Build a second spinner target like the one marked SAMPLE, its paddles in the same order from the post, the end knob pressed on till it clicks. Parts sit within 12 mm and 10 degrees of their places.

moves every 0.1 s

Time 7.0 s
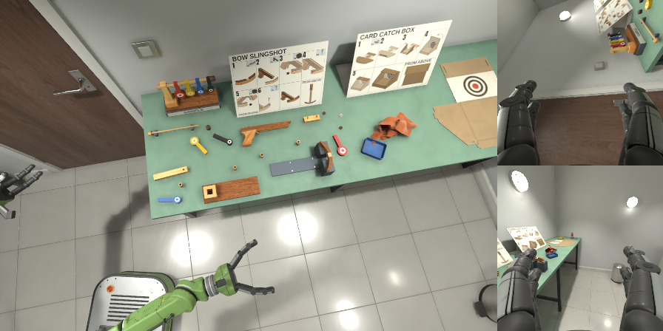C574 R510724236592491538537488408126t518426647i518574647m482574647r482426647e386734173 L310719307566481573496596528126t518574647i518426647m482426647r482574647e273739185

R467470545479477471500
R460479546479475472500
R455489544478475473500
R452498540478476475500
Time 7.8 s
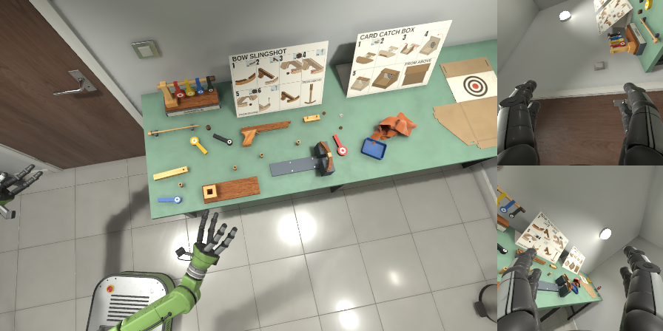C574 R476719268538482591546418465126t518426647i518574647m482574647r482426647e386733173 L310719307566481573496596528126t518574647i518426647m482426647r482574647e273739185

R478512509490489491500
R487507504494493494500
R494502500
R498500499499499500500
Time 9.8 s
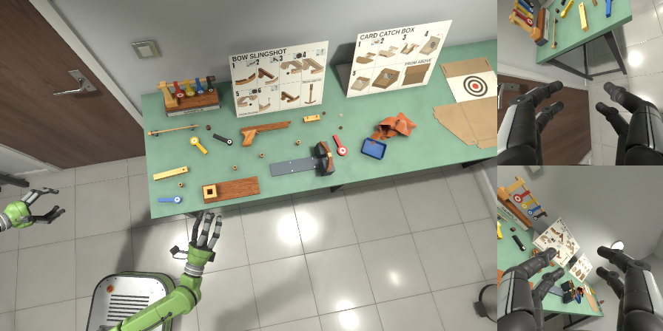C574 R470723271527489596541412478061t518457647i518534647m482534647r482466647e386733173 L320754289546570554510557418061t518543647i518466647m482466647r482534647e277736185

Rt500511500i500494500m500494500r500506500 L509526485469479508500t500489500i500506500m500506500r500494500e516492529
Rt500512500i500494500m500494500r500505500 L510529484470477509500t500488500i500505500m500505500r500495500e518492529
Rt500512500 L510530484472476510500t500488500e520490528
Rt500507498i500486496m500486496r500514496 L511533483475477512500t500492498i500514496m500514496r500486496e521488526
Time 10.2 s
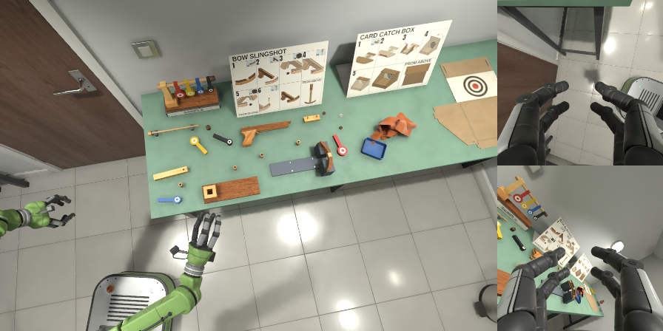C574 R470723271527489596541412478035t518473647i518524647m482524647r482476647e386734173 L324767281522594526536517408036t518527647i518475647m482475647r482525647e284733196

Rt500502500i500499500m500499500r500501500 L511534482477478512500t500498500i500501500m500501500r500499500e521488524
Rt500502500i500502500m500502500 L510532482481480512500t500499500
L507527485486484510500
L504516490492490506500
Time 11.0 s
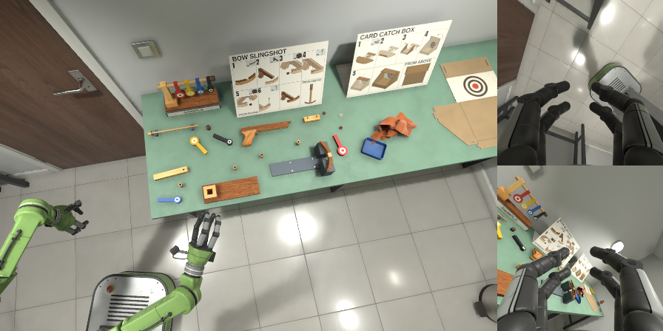C574 R470723271527489596541412478030t518477647i518523646m482523646r482477647e386733173 L329782273499600500562500421031t518524647i518477647m482477647r482524647e293728205

hold
hold
L500500500
hold
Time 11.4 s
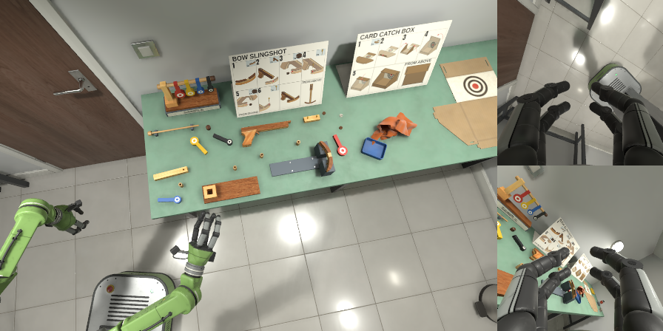C574 R470723271527489596541412478030t518477647i518523646m482523646r482477647e386733173 L329783273499600500562500421031t518524647i518477647m482477647r482524647e293728205

hold
hold
B502499499
B507497495
B516494489
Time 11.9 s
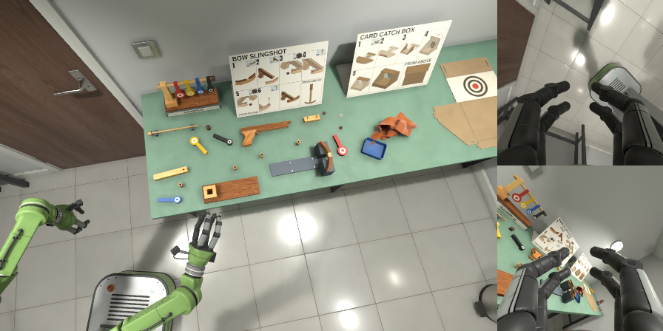C574 R471723270528489595541412478030t518477647i518523646m482523646r482477647e386733173 L331782274500600500561501421031t518524647i518477647m482477647r482524647e294728207

B525491482
B533488476
B539485472
B546483468
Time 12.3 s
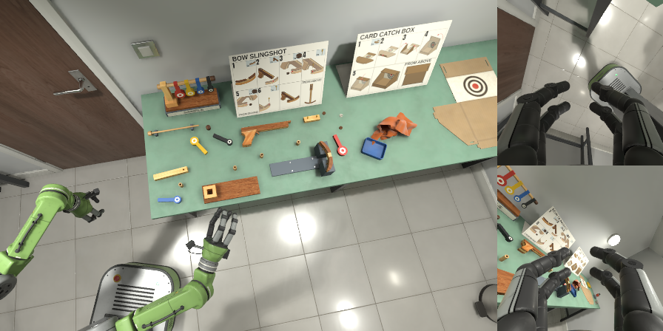C574 R486723274534489593539412475030t518477647i518523646m482523646r482477647e393733181 L345782288500600500555500417031t518524647i518477647m482477647r482524647e303728220

B550481464
B554479461
B556477459
B557477459
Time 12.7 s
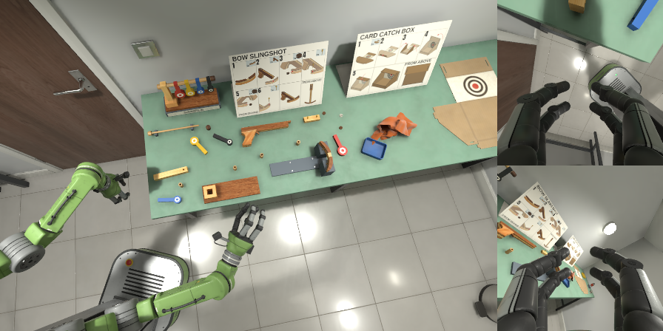C574 R506723277543489590537412471030t518477647i518523646m482523646r482477647e406733195 L367783304500600500547500412031t518524647i518477647m482477647r482524647e321728243

B557477458
B555478460
B552480462
B548482465
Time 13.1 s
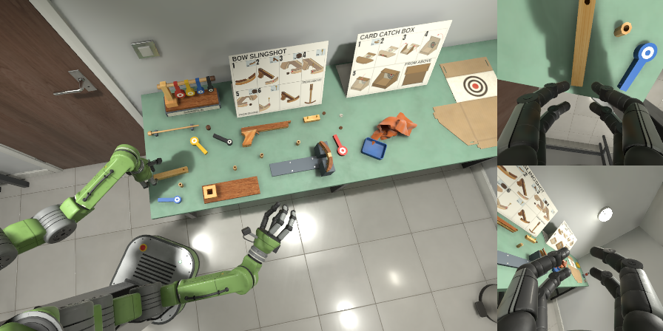C574 R533724277554489583533412467030t518477647i518523646m482523646r482477647e421733207 L399783321499600500536500407031t518524647i518477647m482477647r482524647e342728264

B543484469
B537486474
B529489479
B521492485
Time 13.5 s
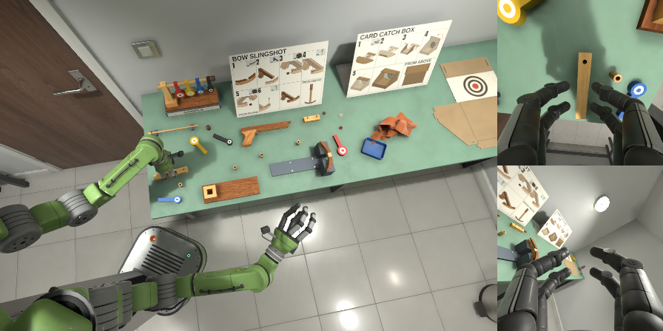C574 R548724275560489579531412465030t518477647i518523646m482523646r482477647e432733214 L417783329499600500529500404031t518524647i518477647m482477647r482524647e357728278

B512495491
hold
hold
hold
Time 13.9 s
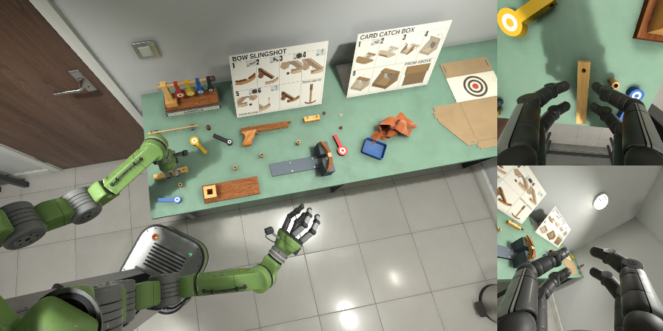C574 R549723274561489579530412464030t518477647i518523646m482523646r482477647e434733215 L420782329500600500528500404031t518524647i518477647m482477647r482524647e361728280

hold
hold
hold
hold
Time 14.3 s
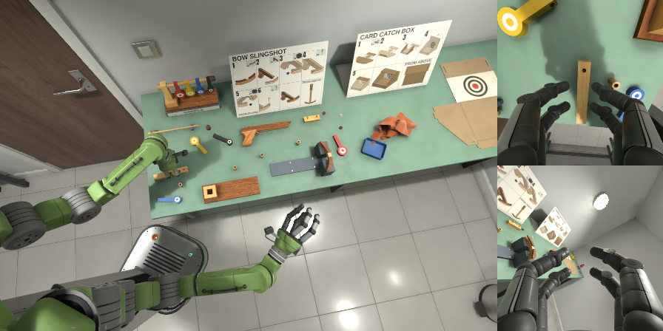C574 R550724275561489579530412464030t518477647i518523646m482523646r482477647e435733215 L420783330499600500528500404031t518524647i518477647m482477647r482524647e361728280

hold
hold
hold
L500502498
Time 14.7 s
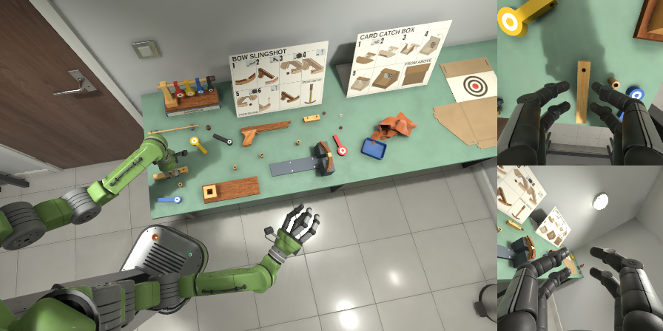C574 R549723274561489579530412464030t518477647i518523646m482523646r482477647e435733215 L420782330500600500528500404031t518524647i518477647m482477647r482524647e361728280

L502505497500501500500
L503506497
L502505497
L500504498500500499500
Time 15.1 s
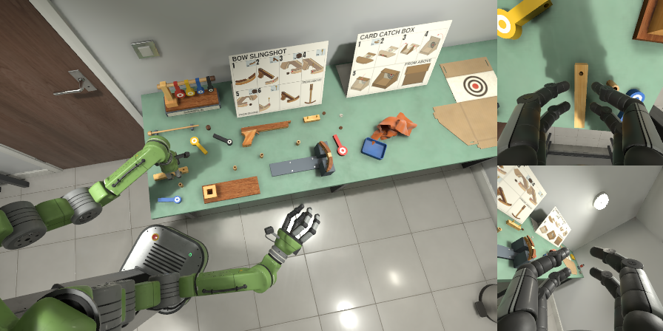C574 R550723275561489579530412464030t518477647i518523646m482523646r482477647e435733215 L421785329499600500527500404031t518524647i518477647m482477647r482524647e362728280

L499505498
L498504499
L499504499
L499503499
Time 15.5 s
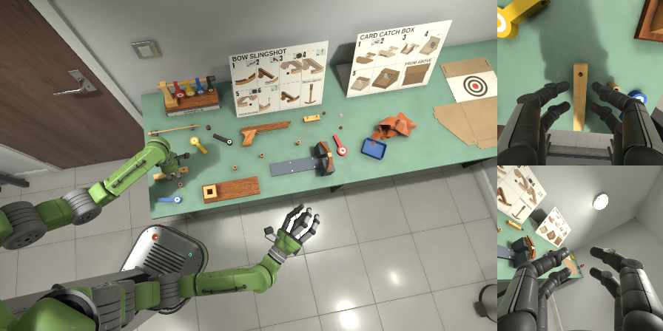C574 R549723275561489579530412464030t518477647i518523646m482523646r482477647e435733215 L421787328500600500527500404031t518524647i518477647m482477647r482524647e361728280

L500502499
hold
L499500500
hold
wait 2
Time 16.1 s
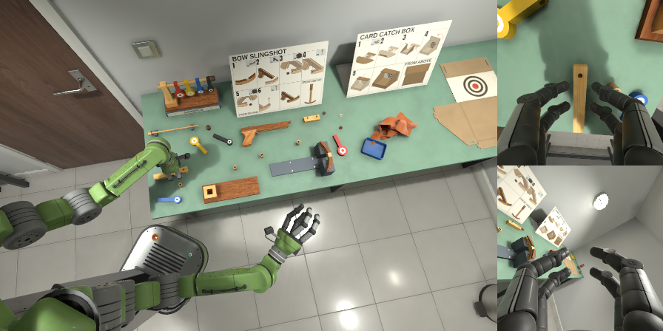C574 R549723275561489579530412464030t518477647i518523646m482523646r482477647e435733215 L421788328500600500527500404031t518524647i518477647m482477647r482524647e361728280

hold
L498499499
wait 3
L499504500
L500510501
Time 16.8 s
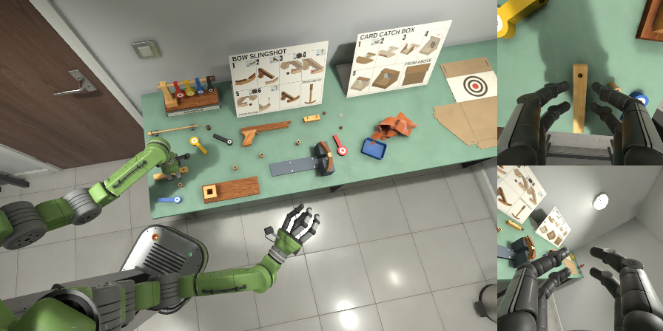C574 R549723275561489579530412464030t518477647i518523646m482523646r482477647e435733215 L421789328500600500527500404031t518524647i518477647m482477647r482524647e361728279

L500514501
L500515500
L499515499
L499512499
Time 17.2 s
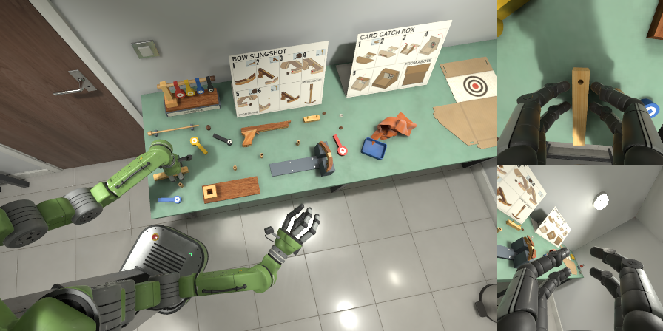C574 R550723275561489579530412464030t518477647i518523646m482523646r482477647e435733215 L422795329500600500527500404031t518524647i518477647m482477647r482524647e362728280

hold
L499501500
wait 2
Lt500497500i500503500m500503500r500497500
Lt500495500i500505500m500505500r500495500
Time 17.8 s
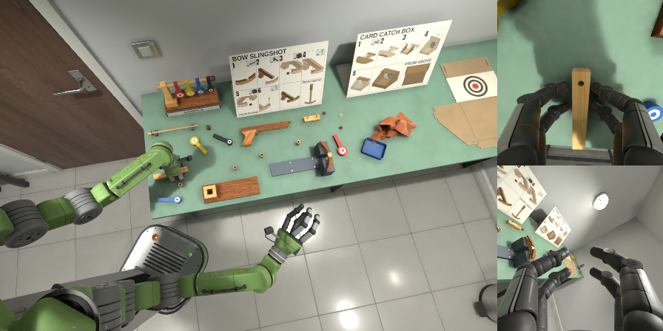C574 R549723275561489579530412464030t518477647i518523646m482523646r482477647e435733215 L422796329500600500527500404030t518523647i518477647m482477647r482523647e362729280

Lt500495500i500505500m500505500r500495500
Lt500495500i500505500m500505500r500495500
Lt500495500i500505500m500505500r500495500
Lt500496499i500506498m500506498r500494498
Lt500487494i500520491m500520491r500481491
Lt500478489i500532483m500532483r500469483
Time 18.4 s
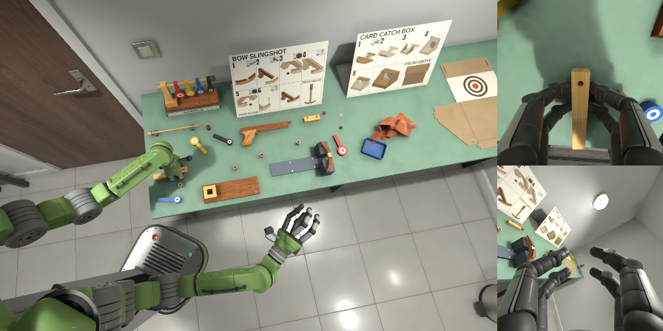C574 R549723275561489579530412464030t518477647i518523646m482523646r482477647e435733215 L421796329500600500527500404019t518518647i518482647m482482647r482518647e362729280

Lt500476488i500535481m500534481r500466481
hold
Li500534482
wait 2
L499490499
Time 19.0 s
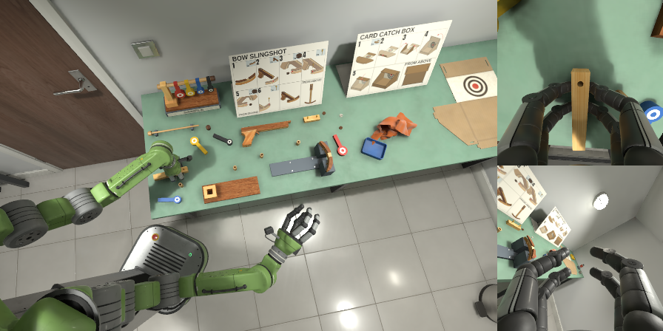C574 R550723275561489579530412464030t518477647i518523646m482523646r482477647e435733215 L421796329500600500527500404018t518517646i518483646m482483646r482517646e362729280

L499480499
L503470498500500497500
L507465495500500494500
L514460492502499488500
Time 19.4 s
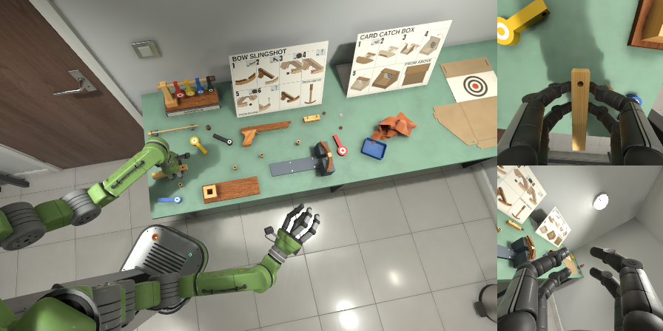C574 R550723275561489579530412464030t518477647i518523646m482523646r482477647e435733215 L424783328506600501527499404018t518517646i518483646m482483646r482517646e361728279

L520459488502498482500
L525461486503498476500
L527465485503498471500
L526470485503498469500
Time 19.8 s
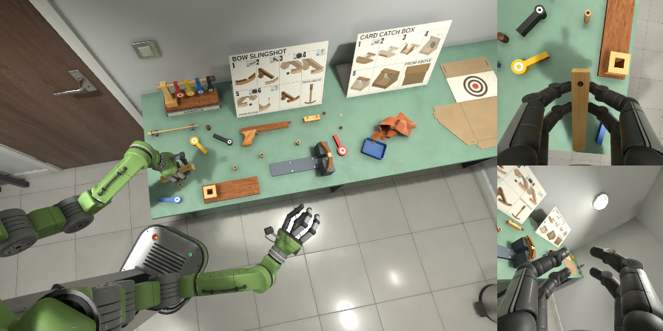C574 R550723275561489579530412464030t518477647i518523646m482523646r482477647e435733215 L436768322540591506529494404018t518517646i518483646m482483646r482517646e354731273

L525474486503497468500
L525479487503497467500
L525483487503498466500
L527486486503498466500
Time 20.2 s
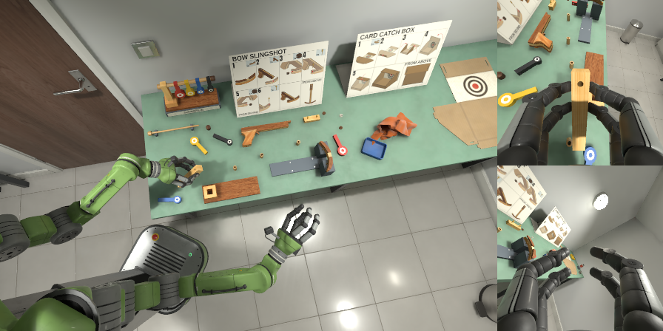C574 R549723275561489579530412464030t518477647i518523646m482523646r482477647e435733215 L448759317575565512527485405018t518516646i518483646m482483646r482517646e343736264

L528488485503498467500
L528494485503498470500
L525499487502499473500
L520506490502499480500
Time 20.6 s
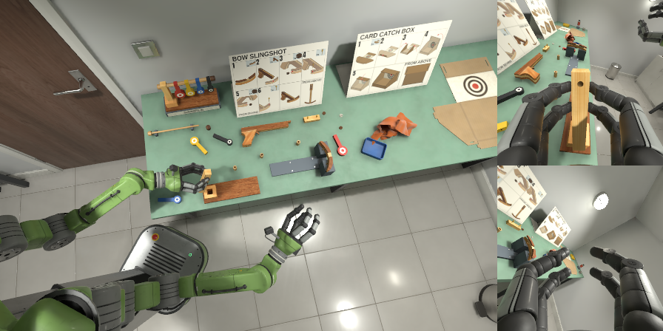C574 R550723275561489579530412464030t518477647i518523646m482523646r482477647e435733215 L460756311594531514522478405018t518516646i518483646m482483646r482517646e337739259

L513509494501499487500
L506507497
L501502499500499497500
hold
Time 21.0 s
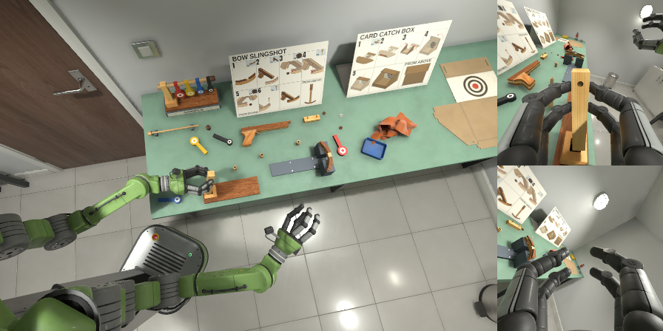C574 R550723275561489579530412464030t518477647i518523646m482523646r482477647e435733215 L463758311596523516521477405018t518516646i518483646m482483646r482517646e338739259

hold
L499503499
L500506499501501500500
L500508500
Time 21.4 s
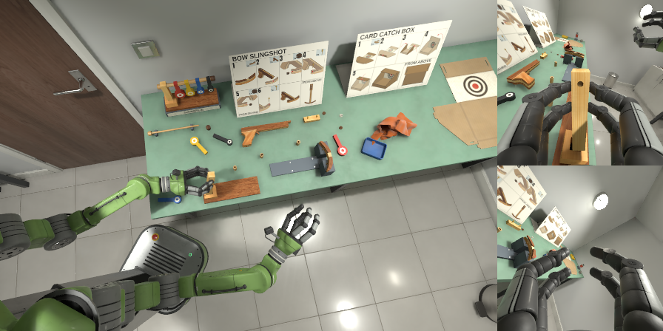C574 R549723275561489579530412464030t518477647i518523646m482523646r482477647e435733215 L463759310596523516521478405018t518516646i518483646m482483646r482517646e338739259

L500507500
L500506500
L500503500
L499501501
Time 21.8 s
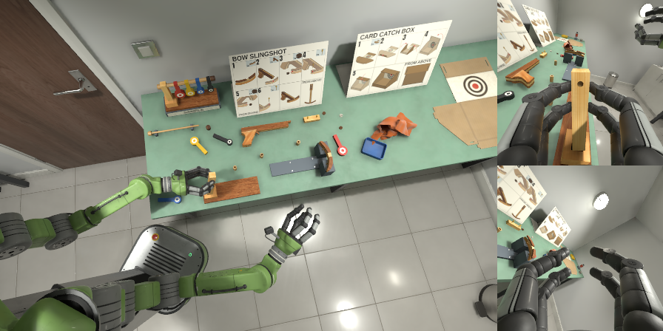C574 R550723275561489579530412464030t518477647i518523646m482523646r482477647e435733215 L463762311596523515520478405018t518516646i518483646m482483646r482517646e338739260

L499501501
L499500501502500499500t500477488i500534481r500468483
L498500499503500498500
L496499496506500496500
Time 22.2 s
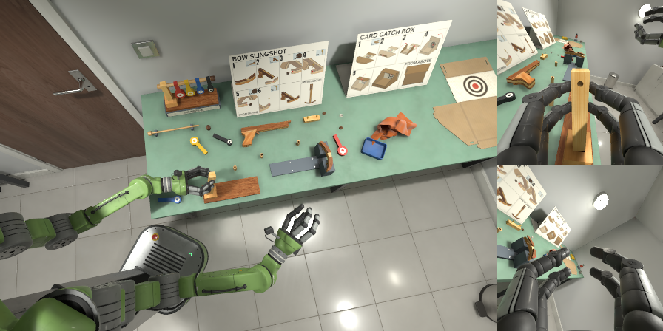C574 R550723275561489579530412464030t518477647i518523646m482523646r482477647e435733215 L463762311597521516520480404017t518516646i518483646m482483646r482517646e338739260

L495500492508500494500
L493501490510500492500
L492502489511500492500
L492504490511500492500
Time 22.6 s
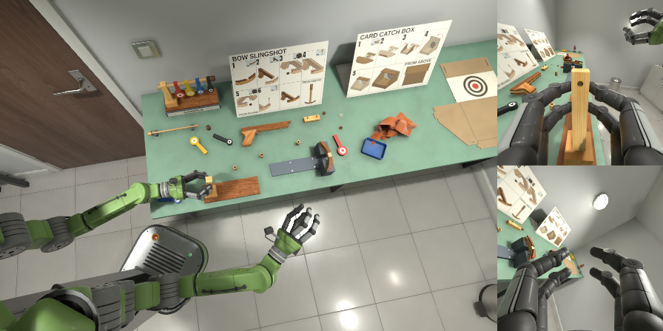C574 R549723275561489579530412464030t518477647i518523646m482523646r482477647e435733215 L461763307598509518519492402017t518516646i518483646m482483646r482517646e335740257

L493505491509500493500
L494506493507500494500
L495505494506500496500
hold
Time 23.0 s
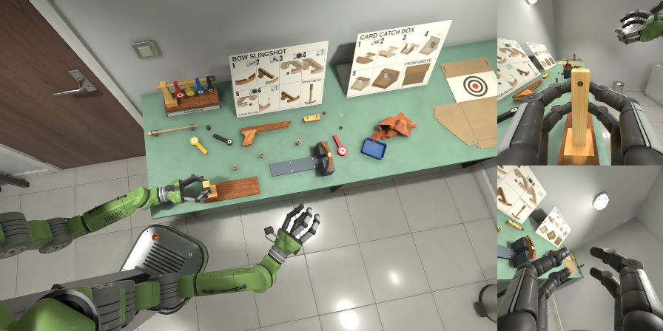C574 R550723275561489579530412464030t518477647i518523646m482523646r482477647e435733215 L459765304598501519519501402017t518516646i518483646m482483646r482517646e334740256

L498499499
L498498499500500499500
hold
hold
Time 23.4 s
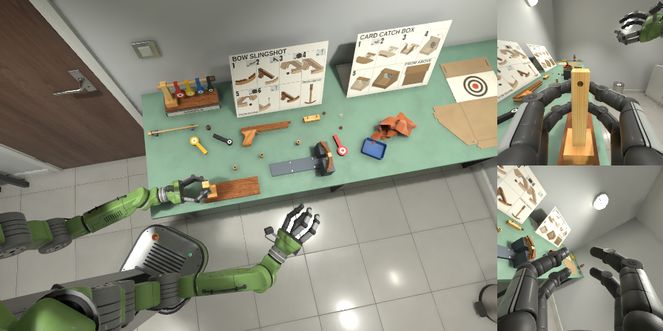C574 R549723275561489579530412464030t518477647i518523646m482523646r482477647e435733215 L459765304598500519519501402017t518516646i518483646m482483646r482517646e334740256

L499503500
L499506500
L499509500
L499509500
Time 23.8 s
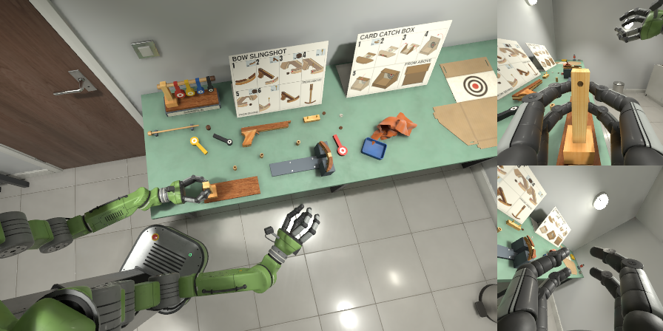C574 R550723275561489579530412464030t518477647i518523646m482523646r482477647e435733215 L459768304598500519519501402017t518516646i518483646m482483646r482517646e335740257

L499509500
L499507499
L499504499
hold
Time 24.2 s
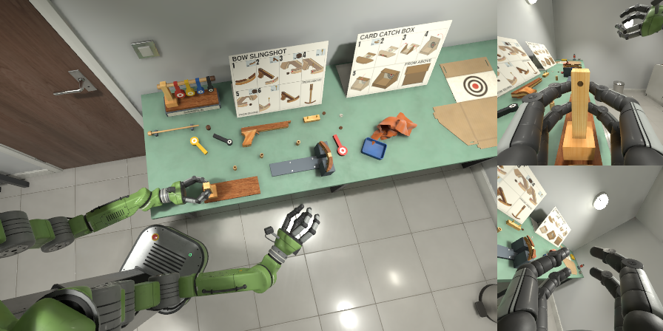C574 R549723275561489579530412464030t518477647i518523646m482523646r482477647e435733215 L459770304598500519519501402017t518516646i518483646m482483646r482517646e336740257

hold
Lt500482492i500527487m500526488r500475489
Lt500494498i500510497m500509497r500491497
Lt500501500i500499500m500499500r500501500
Lt500501500i500499500m500499500r500501500
Lt500501500i500499500m500499500r500501500
L499500500t500502500i500498500m500499500r500501500
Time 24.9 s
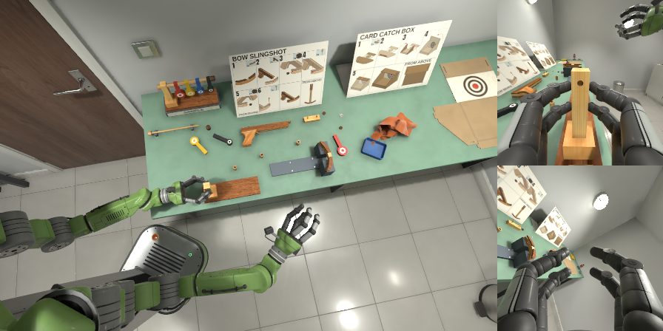C574 R549723275561489579530412464030t518477647i518523646m482523646r482477647e435733215 L459770304598500519519501402022t519519646i518481647m482481646r482519646e336740257

Lt500506500i500494500m500495500r500505500
Lt500508500i500492500m500492500r500508500
Lt500506500i500494500
Lm500496500r500504500
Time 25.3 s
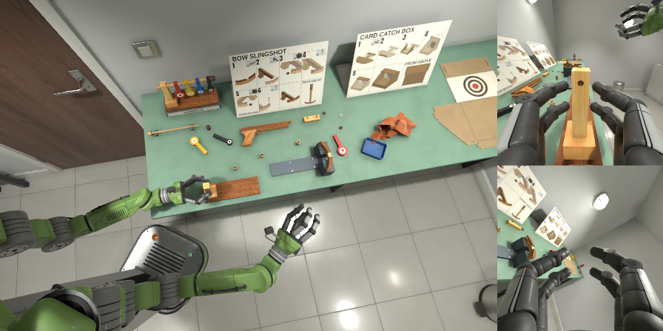C574 R550723275561489579530412464030t518477647i518523646m482523646r482477647e435733215 L459770304598500519519501402037t519526646i518474647m482474646r482526646e336740258

hold
hold
L488497499501500500500t500498500i500503500m500502500r500498500
L476495500504500502500t500496500i500505500m500505500r500496500
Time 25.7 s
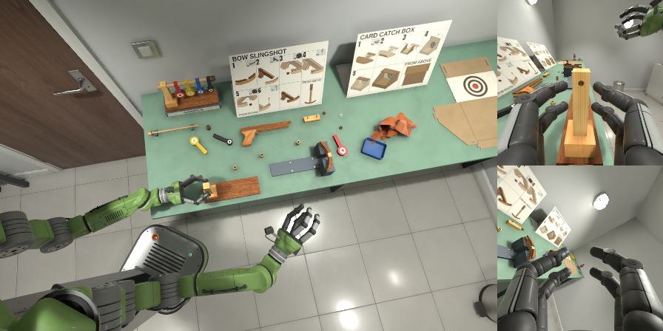C574 R550723275561489579530412464030t518477647i518523646m482523646r482477647e435733215 L458770304598500519519501402037t519527646i518473647m482473646r482527646e335740257

L465494506510499506500t500496500i500505500r500496500
L462494514516499511500t500496500i500505500m500505500r500496500
L463497523524500517500t500496500i500504500m500504500r500496500
L468498531531501522500t500499500i500503499
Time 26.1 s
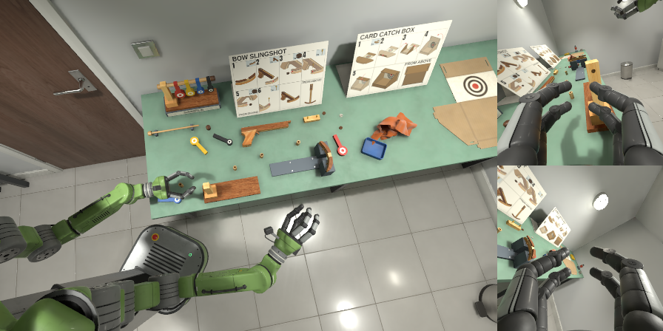C574 R549723275561489579530412464030t518477647i518523646m482523646r482477647e435733215 L444768309597510520517525405026t519521646i518479647m482479646r482522646e325740250

L474500534535502526500t500491497i500515495m500514495r500486495
L478500534537504528500t500499500i500503500m500502500r500498500
L481500531536507529500t500491497i500513496m500512496r500488496
L482500530535510530500t500503502i500493503m500494503r500505503
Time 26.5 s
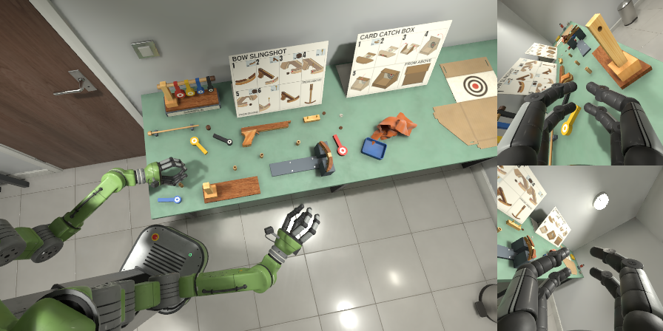C574 R550723275561489579530412464030t518477647i518523646m482523646r482477647e435733215 L433769325589538526488574433009t519514644i518490644m482489644r482512644e326740250

L484501528533513530500i500493502
L486500528532515531500
L488500527531518531500
L489500526529520532500i500499500m500499500
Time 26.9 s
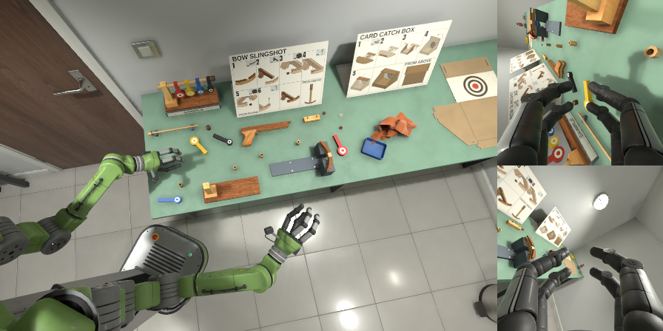C574 R549723275561489579530412464030t518477647i518523646m482523646r482477647e435733215 L427770336574561530444580477022t519519647i518481647m482481647r482518647e332740256

L489501526527522532500
L490501526524524532500
L490502526522526532500
L491502527520527532500
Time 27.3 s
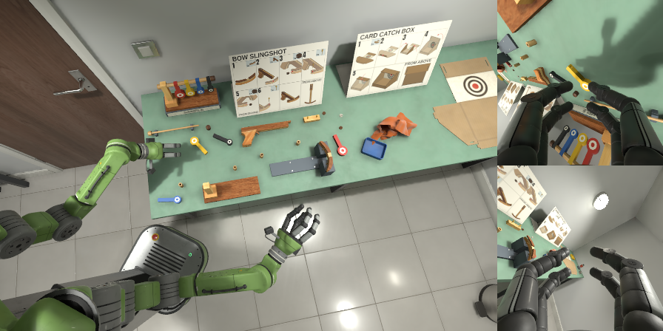C574 R550723275561489579530412464030t518477647i518523646m482523646r482477647e435733215 L423772346556577532417552519022t519519647i518481647m482481647r482519647e340738267

L490504527517529532500
L490505528514530532500
L489506530511531532500
L488508531509532532500
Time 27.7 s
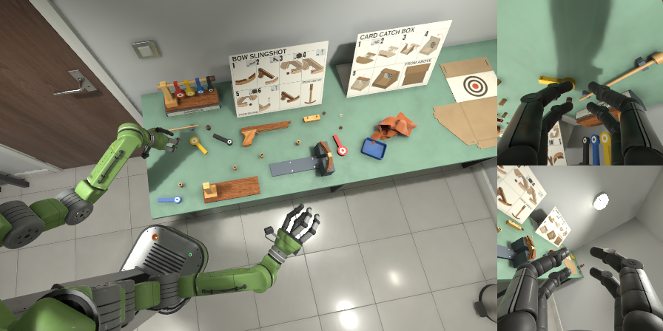C574 R550723275561489579530412464030t518477647i518523646m482523646r482477647e435733215 L418775359527591530425500566022t519519647i518481647m482481647r482519647e351733280

L486510534507534531500
L485513535504533530500
L485517534502530527500
L487520530500525522500
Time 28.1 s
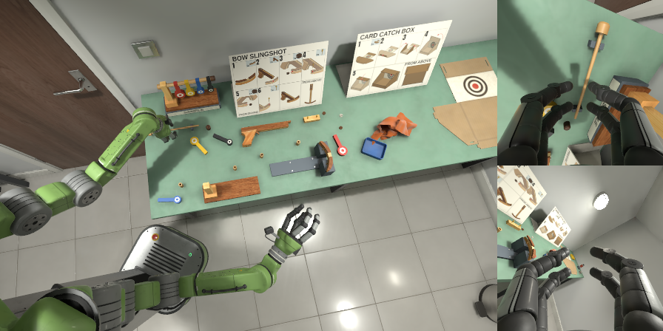C574 R550723275561489579530412464030t518477647i518523646m482523646r482477647e435733215 L411782374502596528467475591022t519519647i518481647m482481647r482519647e361723294

L489521522500517515500
L492519513500510509500
L495513505500505504500
hold
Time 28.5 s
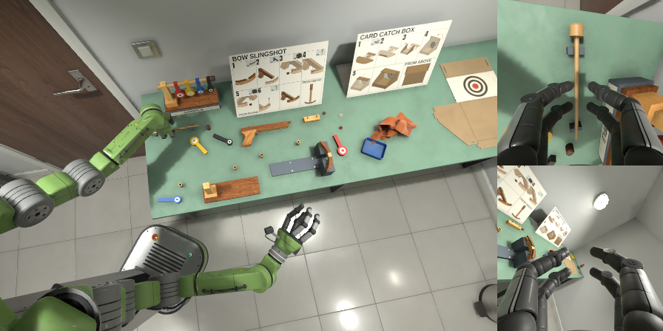C574 R550723275561489579530412464030t518477647i518523646m482523646r482477647e435733215 L409788379494596527483473595022t519519647i518481647m482481647r482519647e366717301

L499500499501500499500
hold
L499499499
L499500499
